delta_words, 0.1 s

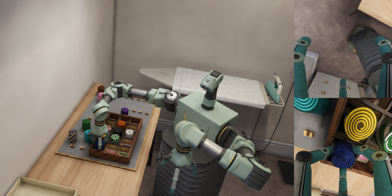R -166 1128 1212, -1 100 0, 95 0 -32, 49, tips 0 -32 146, 28 16 147, -28 16 146. L 217 888 795, 0 100 0, -68 0 74, 142, tips 0 82 147, 71 -41 147, -71 -41 147. Base. Camera 2014, 6 54 84, 99 -10 0

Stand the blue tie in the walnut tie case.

R up 1 open 3t500498500i502501500m498501500 L right 0 B500500500
